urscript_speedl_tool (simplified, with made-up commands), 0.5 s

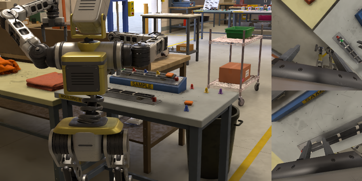R -125 454 1976, 0 100 0, 68 0 -73, 36. L -456 256 1970, 0 100 0, 100 0 -7, 110. Base. Camera 569, -1 27 96, 100 2 0

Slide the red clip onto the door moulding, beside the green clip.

right: speedl(in_tool([0.186, 0.142, -0.031, 0.00, 0.00, 0.43]), a=5)
right: rq_move(172)
left: speedl(in_tool([0.000, 0.000, 0.000, 0.00, 0.00, 0.00]), a=5)
left: rq_move(0)
set_base([0.000, 0.000, 0.000])
